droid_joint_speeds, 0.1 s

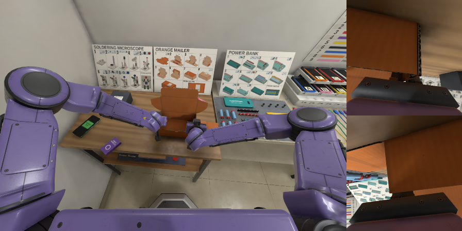R joints 93 35 59 122 -129 -100 147, 525 -126 873, 82 -15 -55, 18 98 -1, 2. L joints 118 14 38 109 -116 -50 125, 557 78 849, 62 -4 -78, 9 100 2, 14. Torso joints 726. Base. Head 0 52. Camera 123 0 1436, 62 0 -78, 0 -100 0

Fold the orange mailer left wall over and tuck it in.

[0.00, 0.00, 0.00, -0.01, -0.01, 0.02, -0.01, 1.00, -0.01, -0.16, -0.04, -0.05, 0.13, -0.19, 0.02, 0.88, 0.000, 0.000, 0.000, 0.00, 0.00, 0.00]
